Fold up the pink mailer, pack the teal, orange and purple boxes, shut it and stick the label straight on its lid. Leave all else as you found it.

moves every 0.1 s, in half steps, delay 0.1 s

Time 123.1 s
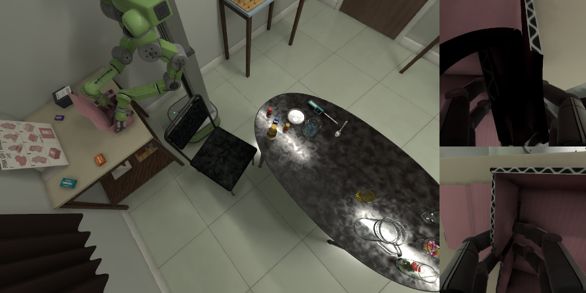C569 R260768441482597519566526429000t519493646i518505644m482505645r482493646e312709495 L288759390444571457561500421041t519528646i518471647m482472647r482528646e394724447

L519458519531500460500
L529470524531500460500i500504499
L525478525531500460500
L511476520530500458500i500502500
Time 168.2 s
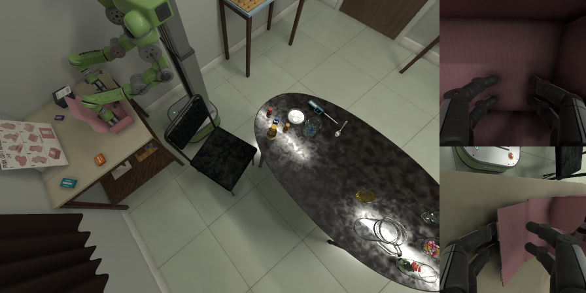C569 R244765470534583456551444435039t519473647i518528647m482527646r482472647e297712516 L279768405499600500562500421045t518531647i518469646m482468647r482531647e352709432

R508464487e505490496
R520478472 Li500492502
R533510455
R541530446499500498500
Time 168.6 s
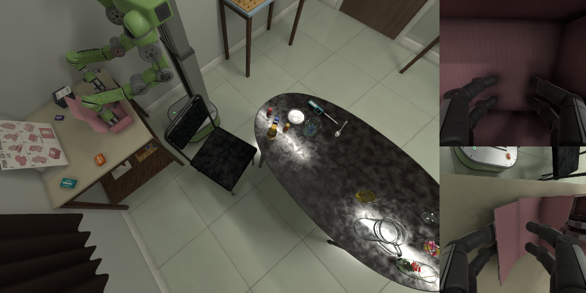C569 R246759467534583456551444435040t519472647i518528647m482527646r482472647e298710515 L279768405499600500562500421046t518531647i518469646m482468647r482531647e352709432

R541532446494500496500 Lm500502500
R533516455492500494500
R524496465492500494500t500500499
R518476473494500494500t500501499
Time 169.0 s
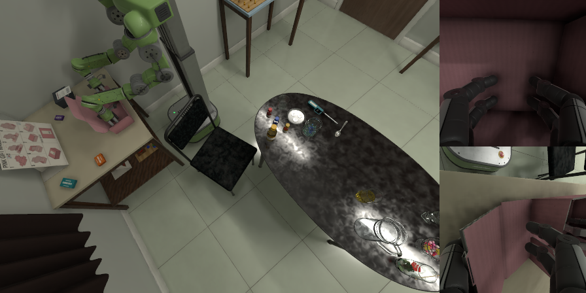C569 R253764458536581454550442436040t519472647i518528647m482527646r482471647e303714514 L279768405499600500562500421046t518531647i518469646m482468647r482531647e352709432

R516460478
R517452475
R521454470t500502500r500502499
R525460466 Li500491503m500503500
